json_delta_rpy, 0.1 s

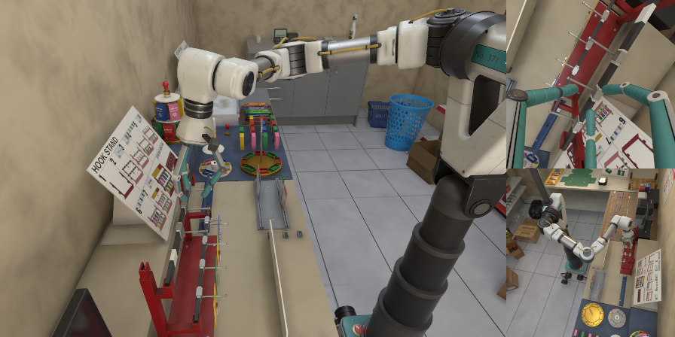R 648 -49 316, 17 5 -98, 99 0 17, 42, tips 0 -29 199, 23 13 199, -23 13 199. Base. Camera 531 526 760, -5 -83 -55, -100 6 0

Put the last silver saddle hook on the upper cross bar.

{"arm": {"position": {"x": -5.8, "y": -21.9, "z": -2.7}, "rotation": {"roll": 1.1, "pitch": 0.1, "yaw": 0.3}, "grip": 0.23}}
